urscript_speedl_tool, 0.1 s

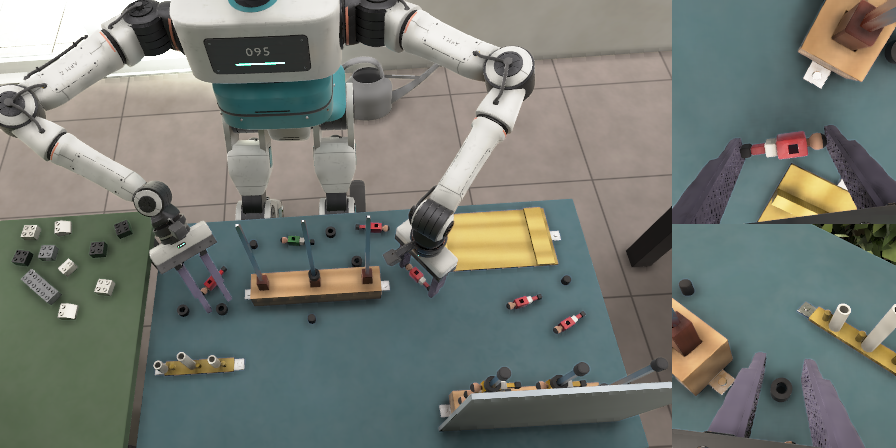R -307 1073 394, 39 71 -59, -84 1 -55, 37. L 137 1090 450, 0 100 -1, -63 1 78, 82. Base. Camera 1835, -4 88 47, 100 4 0

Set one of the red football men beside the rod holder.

speedl(in_tool([0.000, 0.000, 0.000, 0.00, 0.00, 0.00]), a=5) # right
rq_move(182) # right
speedl(in_tool([0.027, 0.013, 0.024, -0.05, 0.03, -0.21]), a=5) # left
rq_move(112) # left
set_base([0.000, 0.000, 0.00])
